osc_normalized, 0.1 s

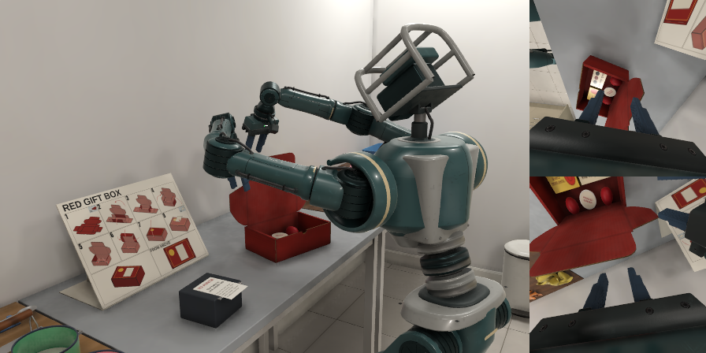R 613 55 1116, 45 -1 -89, 2 100 0, 36. L 549 164 1021, 3 -28 -96, 99 13 -1, 48. Base. Camera -602 1022 1390, 75 -62 -23, -64 -76 -2

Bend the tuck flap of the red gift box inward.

[0.003, 0.000, -0.003, 0.000, 0.000, 0.000, 0.35, 0.112, 0.016, 0.011, 0.001, -0.004, -0.090, 0.13, 0.000, 0.000, 0.000]
